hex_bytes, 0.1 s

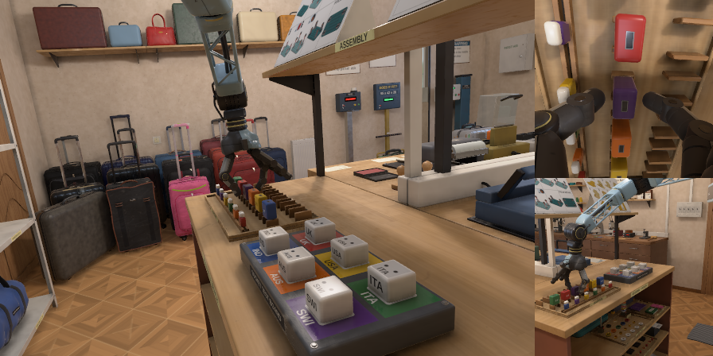R -83 239 990, 6 100 2, 95 -6 32, 44, tips 0 -35 176, 30 125 157, 0 33 178, -30 124 157. Camera 304, -2 21 98, 100 9 0

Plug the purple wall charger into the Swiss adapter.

800800800800800800C288008218008008008008007EF800800800800
